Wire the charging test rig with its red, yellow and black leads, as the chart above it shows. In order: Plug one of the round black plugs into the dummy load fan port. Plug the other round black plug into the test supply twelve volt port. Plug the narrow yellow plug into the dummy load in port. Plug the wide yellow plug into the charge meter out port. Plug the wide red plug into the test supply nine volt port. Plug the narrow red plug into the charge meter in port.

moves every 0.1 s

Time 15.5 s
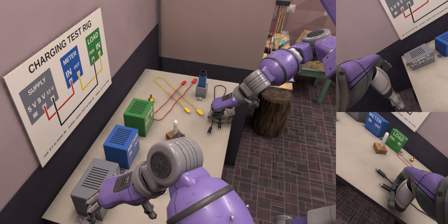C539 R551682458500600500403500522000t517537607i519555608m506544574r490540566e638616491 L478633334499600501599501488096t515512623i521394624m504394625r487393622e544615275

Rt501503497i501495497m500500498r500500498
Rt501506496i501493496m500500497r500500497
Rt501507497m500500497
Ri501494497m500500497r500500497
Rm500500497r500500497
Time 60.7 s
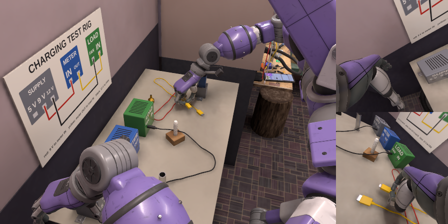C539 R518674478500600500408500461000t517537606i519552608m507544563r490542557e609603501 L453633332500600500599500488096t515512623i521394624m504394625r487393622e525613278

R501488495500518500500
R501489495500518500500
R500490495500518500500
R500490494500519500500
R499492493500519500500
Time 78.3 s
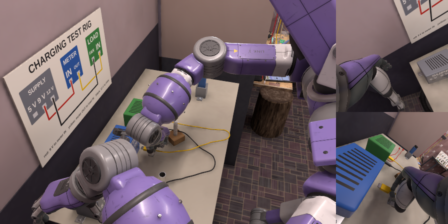C539 R491674414500600500535500594000t518537606i519552608m507544566r490542559e531600437 L453633332500600500599500488096t515512623i521394624m504394625r487393622e525613278

R494500500504507500500e499511490
R493501500503505500500e499512491
R493501502e500509496
R494499502e501505499
R496500501e501505500
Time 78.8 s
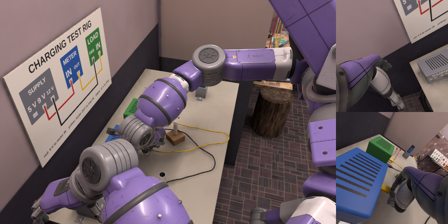C539 R487674415501600504542496591000t518537606i519552608m507544566r490542559e531605434 L453633332500600500599500488096t515512623i521394624m504394625r487393622e525613278

R496500501e500504498
R495500501e501505499
R494500502e501506499
R493500504t501505498i501496498r500500499e501505499
R492499505i501495497m500500499e500504497
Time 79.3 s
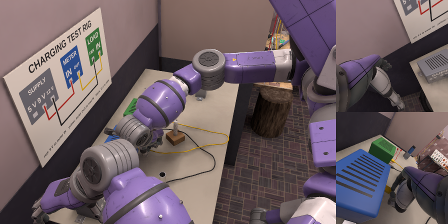C539 R486674415501600504541496591000t516537606i519552608m507544566r490542559e531608433 L453633332500600500599500488096t515512623i521394624m504394625r487393622e525613278

R491500506t502506497m500501498r500501498e500504497
R491501506i501493496r500501498
Rt503507497m500501498r500501498
Ri502492495
hold
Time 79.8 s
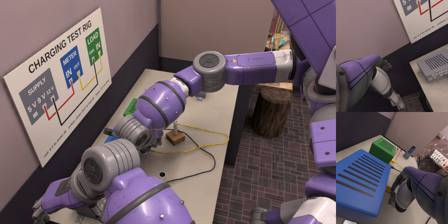C539 R485674415501600504541496591000t515538606i519553609m507545563r490543556e531609432 L453633331499600500599501488096t515512623i521394624m504394625r487393622e525613278

hold
R493500506
R496500505
R500500504500500501500e501503507
R504500502500500501500
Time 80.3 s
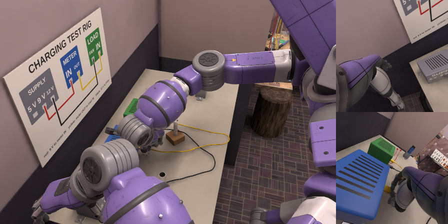C539 R486674415500600504542496591000t517538607i521553609m507545563r490543556e532609435 L453633332500600500599500488096t515512623i521394624m504394625r487393622e525613278

R505500500
R505500499i499493496m500500499e500496503
R503500499t501504497i499495497
Rt501503498i499496498m500499501r500500501
Rm500499503
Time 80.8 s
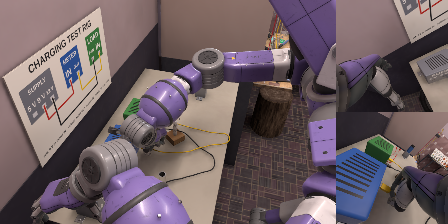C539 R488674415499600504542497591000t517537607i519552608m507545563r490543556e532609436 L453633332500600500599500488096t515512623i521394624m504394625r487393622e525613278

Rt501504498r500499502
hold
hold
Re499496499
Re498489497
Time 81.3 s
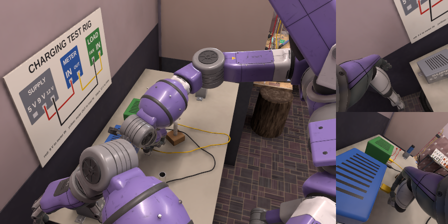C539 R488674415500600504542496591000t517537607i519552608m507544565r490542558e532608436 L453633332500600500599500488096t515512623i521394624m504394625r487393622e525613278

Re498484496
Re497482493
R502500499m500500501e498484494
R506499498e499487498
R514497496500499500500e501489506
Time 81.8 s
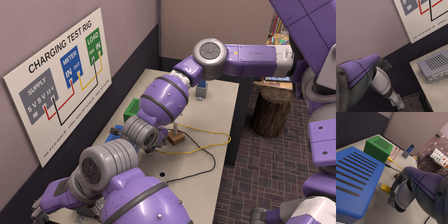C539 R490674414499600504542496591000t517537607i519552608m507544566r490542558e531600434 L453633332500600500599500488096t515512623i521394624m504394625r487393622e525613278

R523491493499497500500e503487515
R527485490498494499500e503469508
R527482490498494499500t501505498i501495497e504448494 Le500501500
R525481492498494499500t501506497m500500499r500501499e507444486
R521483494498495499500i501494496m500500498e509455488
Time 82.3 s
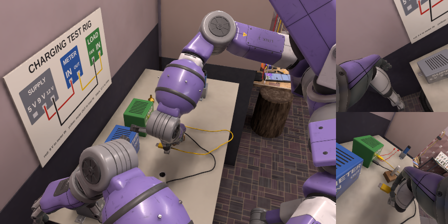C539 R504666410499600501532499595000t517537607i519552608m507544566r490542558e533580434 L453633332500600500599500488096t515512623i521394624m504394625r487393622e525613278

R516488495499496499500t501507497i501493496r500501498e508470491
R510492497499497499500i501494496m500501498e505483494
Rt501506497i501494497
Rt501504498i501496498
R500500500m500499501r500499501
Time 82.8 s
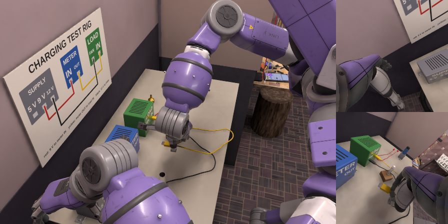C539 R507663409500600500529500596000t517537607i519552609m507545563r490543556e535572432 L453633332500600500599500488096t515512623i521394624m504394625r487393622e525613278

Rm500499502r500499502
hold
hold
hold
R494504502e497509503
R486508504501500501500e495518507
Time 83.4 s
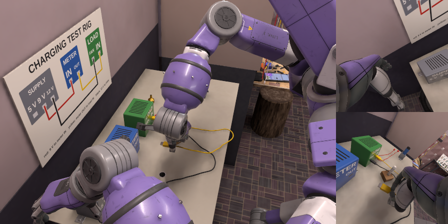C539 R506664409500600500529500596000t517537607i519552609m507544565r490542558e535573432 L453633332500600500599500488096t515512623i521394624m504394625r487393622e525613278

R479513506501501502500e493527508
R474517508501501503500e493532508
R473518508501500503500m500500501r500500501e494534506 Le500499500
R475517507501500503500t501505497i501495497e496532504
R481512505t501506497m500500499r500500499e497524501
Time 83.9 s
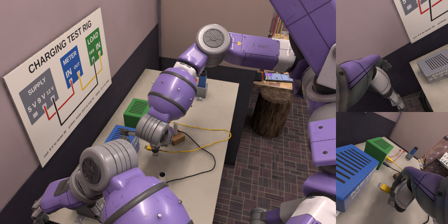C539 R492673413496600502530499595000t517537607i519552609m507544566r490542559e531590436 L453633332500600500599500488096t515512623i521394624m504394625r487393622e525613278

R488507504500500502500i501494496r500501498e498514500
R495503502m500501498e499507501
Rt500504498i500496498
Rm500500501r500499501
R499500500
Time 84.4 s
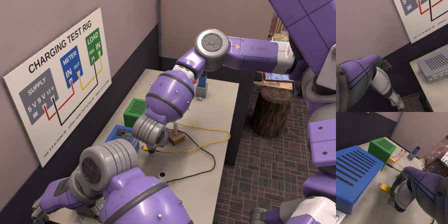C539 R490674414495600502530500595000t517537607i519552609m507545565r490542558e531594436 L453633332500600500599500488096t515512623i521394624m504394625r487393622e525613278

Rt501504498
hold
hold
R498500500
R495500501e499506499
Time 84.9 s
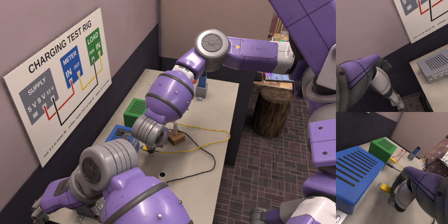C539 R489674414494600502530500595000t517537607i519552609m507544565r490542558e531594436 L453633332500600500599500488096t515512623i521394624m504394625r487393622e525613278

R493500502e500510502
R493500503e499508500
R494500502e500505500
R495500501e500507501
R496500501m500500501r500500501e499508500
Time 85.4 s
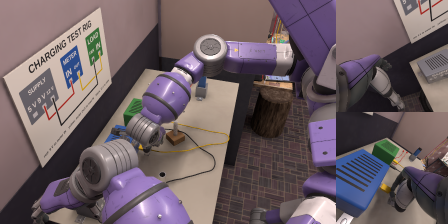C539 R486674415495600502530500595000t517537607i519552609m507544565r490542558e531598436 L453633332500600500599500488096t515512623i521394624m504394625r487393622e525613278

R496500502e500506501
R495500502500500500500e500506500
R494500503t501505497i501495497e500506500
R492499503i501494496m500500499r500500499e500506499
R491499504t502506497m500500498r500501498e500506499
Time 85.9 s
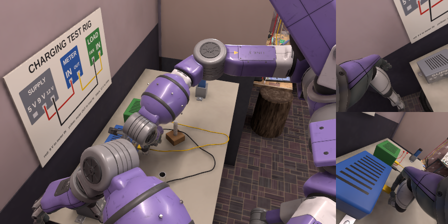C539 R485674416496600502530500595000t516538607i519553609m507544565r490542558e531601436 L453633332500600500599500488096t515512623i521394624m504394625r487393622e525613278

Rt502507496i501493495
Ri502492495m500500498r500501498
Rt503508496
hold
Rt501508496
R496500501t501504497i499495496m499500502r500499502
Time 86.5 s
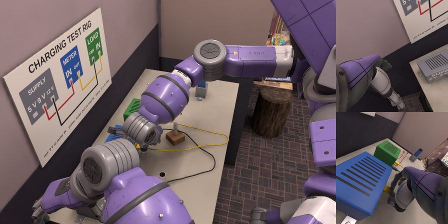C539 R484674416495600502530500595000t518537607i521553609m507544563r490543556e531602437 L453633332500600500599500488096t515512623i521394624m504394625r487393622e525613278

R498500501t500498499i498503498m499500506r500499505
R499500501t500493501i497510499r500497509
R501499500t500493500i498512500m500500506
Rt501493500i498510500m500499505r500499505
Ri499503500
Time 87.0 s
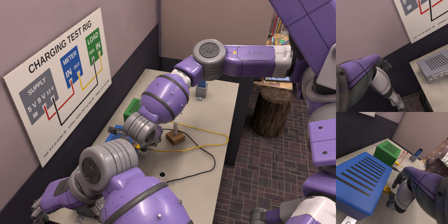C539 R484674416495600502530500595009t517530606i518564608m506544571r490540565e531602437 L453633332500600500599500488096t515512623i521394624m504394625r487393622e525613278

Rt500499500m500500502
Rt500501500m500500502
Ri500499500
R502495500
R504487500
R508478502
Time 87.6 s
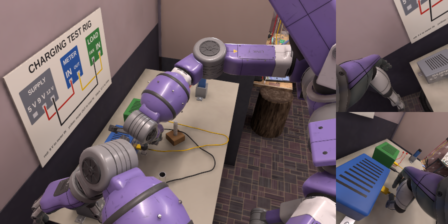C539 R485671416495600502530500595009t518530606i518564608m506543574r490540566e531600438 L453633332500600500599500488096t515512623i521394624m504394625r487393622e525613278

R512472505
R516467513e508471523
R519466519e511463525
R520467520e513460522 Le500501500
R519469519e515466521
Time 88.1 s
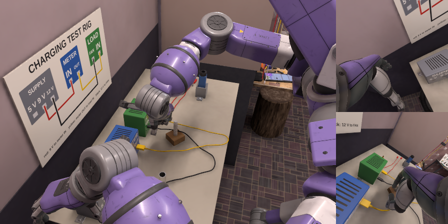C539 R494654423494600502530500596009t518530606i518564608m506543574r490540566e536584450 L453633332500600500599500488096t515512623i521394624m504394625r487393622e525613278

R515477514e512475514
R509487509e508483507
R504494504e504492503
R501498501e501497500
hold
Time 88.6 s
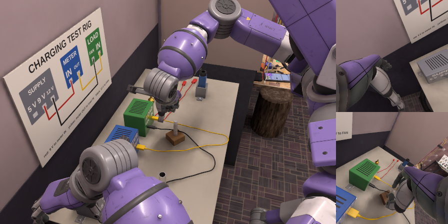C539 R498647427495600502530500595009t518530606i518564608m506543574r490540566e540577454 L453633332500600500599500488096t515512623i521394624m504394625r487393622e525613278

hold
hold
Li499500500m500507500r500502500
Li497500500m500533494r500520501
Li495500500m501555473r501552487
Li495500500m502550457r502562457
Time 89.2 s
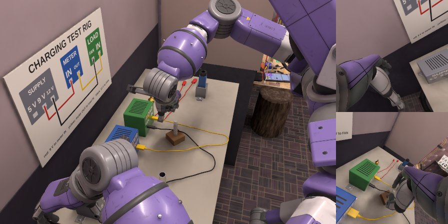C539 R498647427495600502530500595009t518530606i518564608m506543574r490540566e540576454 L453633332500600500599500488085t515512623i518395624m504429617r488419621e525613278

Lm502527461r502541447
hold
Lm500502493r501502487
Lm500501495r500500495
Lr500500497
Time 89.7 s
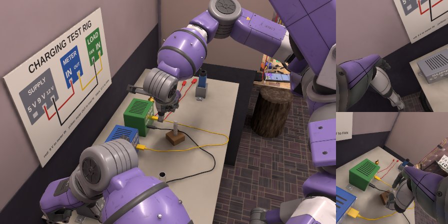C539 R498647427495600502530500595009t518530606i518564608m506543574r490540566e540576454 L453633332500600500599500488072t515512623i515395624m506456577r490460569e525613278

Lm500500497 B499497497
B498492491
B498486484
B497481478
B496476472
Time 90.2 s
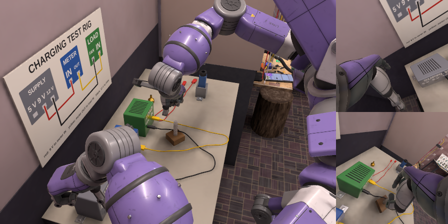C539 R503647437495600502534500594009t518530606i518564608m506543574r490540566e546576462 L453633343500600500599500484072t515512623i515395624m506456575r490460566e524613286

B495471467
B494468464
B494466461
B494465459
B494465460
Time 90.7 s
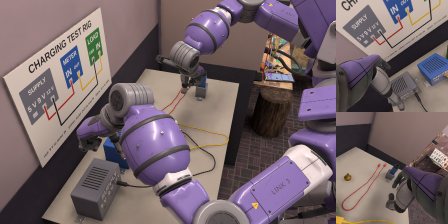C539 R522647467495600503547500589009t518530606i518564608m506543574r490540566e567576486 L460633381500600500596500470072t515512623i515395624m506456575r490460566e521613315

B493465461
B494468464
B495471466
B496475470
B496479476
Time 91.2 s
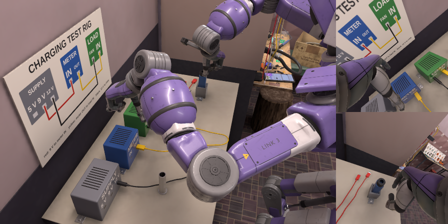C539 R543647494496600503558500581009t518530606i518564608m506543574r490540566e591576506 L470633417500600500591500458072t515512623i515395624m506456575r490460566e523613343

B497484483
B499490489
hold
hold
hold
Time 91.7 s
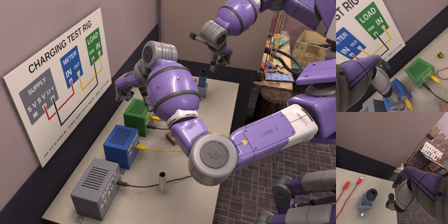C539 R550647500496600503561500579009t518530606i518564608m506543574r490540566e598576511 L474633426500600500589500455072t515512623i515395624m506456575r490460566e524613351

hold
hold
hold
hold
hold
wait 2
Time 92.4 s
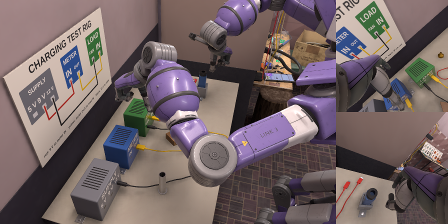C539 R550647500496600503561500579009t518530606i518564608m506543574r490540566e598576511 L474633426500600500589500455072t515512623i515395624m506456575r490460566e524613350

hold
R504499504500496500500 L506502510t500498501i500508502
R509497508500492500500e512490507 L512505521500499500500t500493502i500513502
R516496514500488500500e520486512 L519507534t500488501i500516497
R520495517500484499500e527488517 L524509542500499500500t500487501i500512494
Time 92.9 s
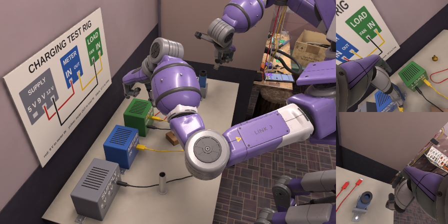C539 R555646504495600503549500587009t518530606i518564608m506543574r490540566e603573514 L480635437500600500590500456055t515504625i515411624m506456575r490460566e522615356

R521494518499483499500e531490519 L527510546500498500500i500510487
R521494518499483499500 L527511547i501511486
R521493519500483499500 L527510547500499500500t500499497i501510489
R521494518500483499500 L527511546500498500500t500495492i501510495
R521494518500482499500 L527511546500498500500t500490485i501508499
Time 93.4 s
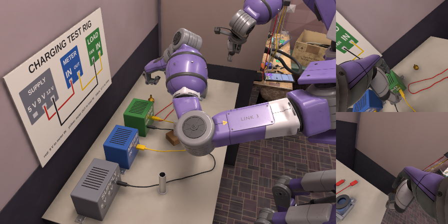C539 R566642514497600501518500598009t518530606i518564608m506543574r490540566e621569524 L494641462500600500591500459035t516493621i517428608m506456575r490460566e519621379

R521495518500483499500 L526510545t501489484
R521494518500483499500 L527510546500499500500t501490489e506502544
R521494518500483500500e548512515 L527510547500498500500t501490495
R520494518499483500500e548521514 L526510545t500495499
R521494518500483499500e549523511 L527511546500499500500t500498499i501505498m500500499r500500498
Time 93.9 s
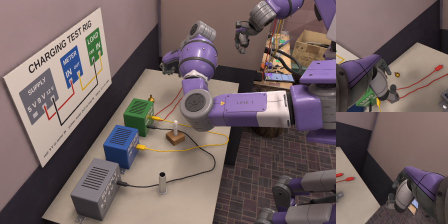C539 R577639524497600499485500599009t518530606i518564608m506543574r490540566e645574532 L508647487500600499592500461019t516478607i517432608m506456574r490460566e523622404

R521495518500482499500e549523506 L527511546501498500500t500502500i500500499m501500500r501500500
R521495518500482499500e551525503 L527511547t501496500i500499500m501500500
R522494518501483500500e548525498 L527510547501499501500t500495499i500502499m500500499r500500499
R521494518500483499500 L527510545500499501500t500498500i500499501m499500500r499500500
R521494518500482499500 L527513544500498500500t500499499i500501500e530491540
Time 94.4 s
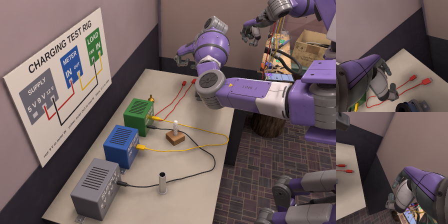C539 R588636534499600499454500589009t518530606i518564608m506543574r490540566e671586533 L523653513500600499593500464015t517475606i517433607m506457574r490460565e536621428

R521494518500482500500 L525519542t500500501i499498501m500500501r500500501e528484536
R520494517500483500500 L516529529i500499500e518487522
R518495516501485500500 L507538514e509495510
R512496511501489500500 L501533504501499500500e503500502
R508498507500493499500 L500522501t500500499e502503500
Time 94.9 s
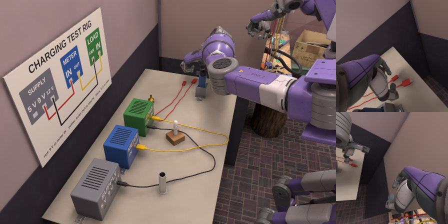C539 R597633542499600500432499574009t518530606i518564608m506543574r490540566e689595527 L529668523500600499594500466015t517475607i517432607m506457574r490460566e545617439

R504499504 L500510500
R501500501500499500500
R500500500
hold
hold
L502505503500503500500
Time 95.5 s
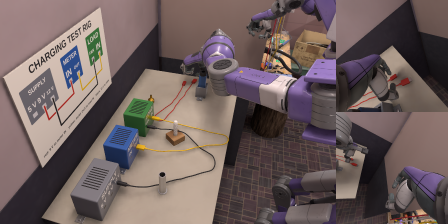C539 R598633543500600500431500572009t518530606i518564608m506543574r490540566e690596526 L529670523500600500594500466015t517475606i517432607m506457574r490460566e545618439

L504511507500505500500
L506517511501507500500
L507520512501509500500
L506518509500507500500
L502512504
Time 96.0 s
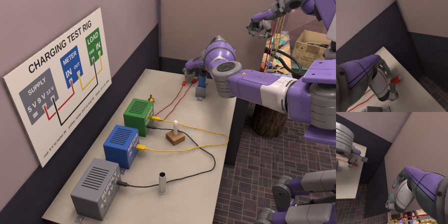C539 R598633543500600500431500572009t518530606i518564608m506543574r490540566e690596527 L531678528500600500589500454015t517475606i517432607m506457574r490460566e550621441

L501509501
L500509500
L500507500
L500505500
hold
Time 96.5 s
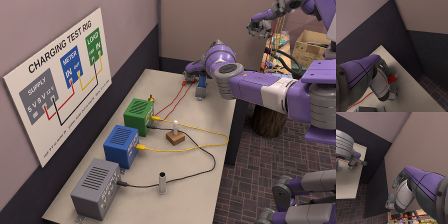C539 R598633543500600500431500572009t518530606i518564608m506543574r490540566e690596527 L531682529500600500589500454015t517475606i517432607m506457574r490460566e551623442

hold
hold
Lt501495501i500504501
hold
Li500504501
Lt500498500i500505501
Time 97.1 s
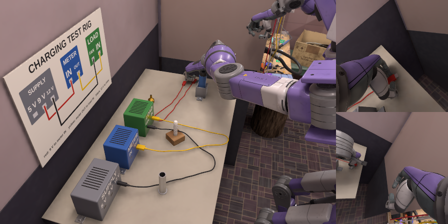C539 R598633543500600500431500572009t518530606i518564608m506543574r490540566e690596527 L532682529500600500589500454009t518470607i518436608m506457574r490460566e551623442

Li501505500
Lt500498499i501505500
Lt500497499i501505500
Lt500500499i500501499
L500501500t500498498i500503498m500500498r500500498
